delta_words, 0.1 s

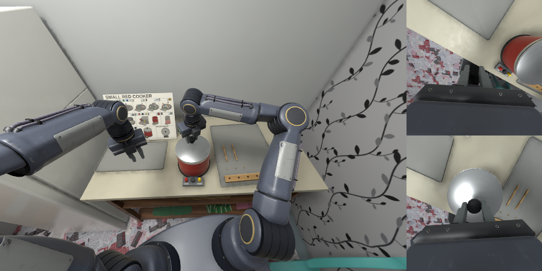R -54 478 418, -8 99 13, 85 0 53, 32. L -264 463 308, 0 100 -1, 88 0 47, 22. Base. Head -14 47. Camera 1503, 0 74 68, 100 0 0

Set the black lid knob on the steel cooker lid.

R right 1 down 5 tipaway 0 close 32 L right 0 B500500500
